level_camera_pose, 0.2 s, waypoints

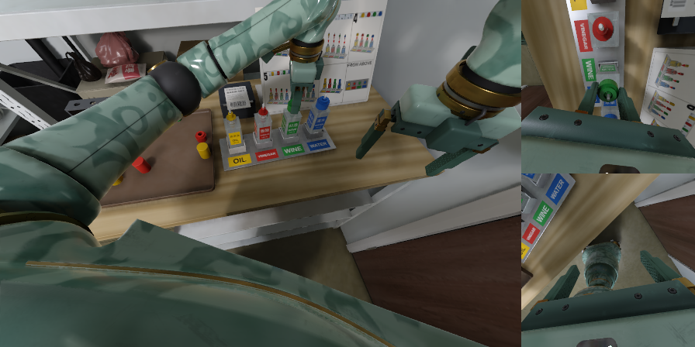R 244 257 178, 0 100 -1, 95 0 -31, 110. L 93 317 404, 0 100 -1, 6 1 100, 35. Base. Head 18 60. Camera 458, 0 87 50, 100 0 0
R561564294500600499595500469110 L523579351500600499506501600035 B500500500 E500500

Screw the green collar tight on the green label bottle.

L523579351501600498487502599046
